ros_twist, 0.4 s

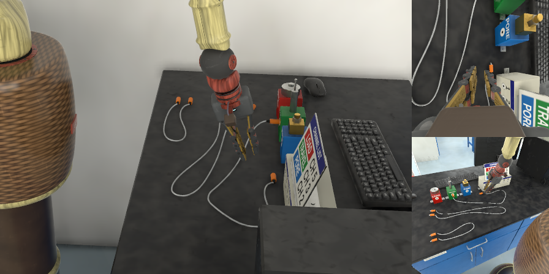R 637 23 96, 31 20 -93, 95 -4 30, 20. Base. Camera 545 -1491 964, -1 87 -48, 100 2 2

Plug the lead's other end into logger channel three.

twist: {linear: {x: 0.115, y: -0.015, z: -0.070}, angular: {x: -0.33, y: 0.04, z: -0.01}}
gripper: {position: 0.020}
cmd_vel: {linear: {x: 0.000, y: 0.000}, angular: {z: 0.000}}
